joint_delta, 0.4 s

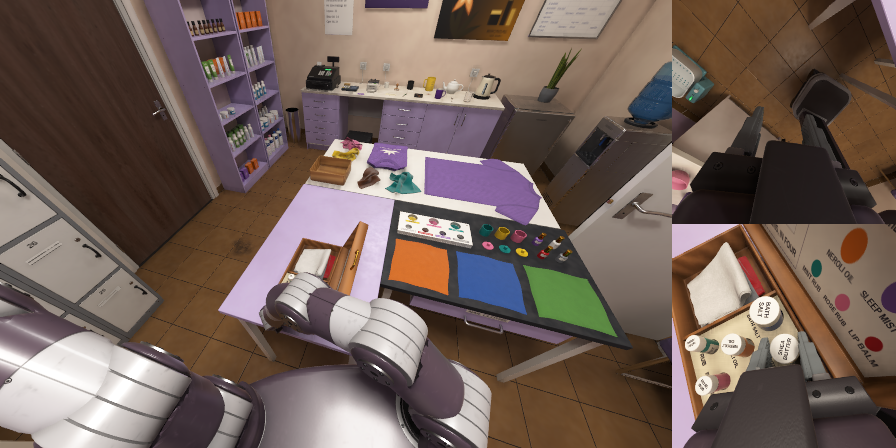R joints -56 50 44 62 -64 50 149, 418 61 875, 54 -44 -72, -63 -78 0, 39. L joints 69 10 31 119 -1 20 -50, 160 454 998, -1 0 -100, 31 -95 0, 56. Torso joints 791. Base. Camera 22 -2 1669, 70 -5 -71, -6 -100 0

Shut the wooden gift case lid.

R500499498500502501497515 B500500500
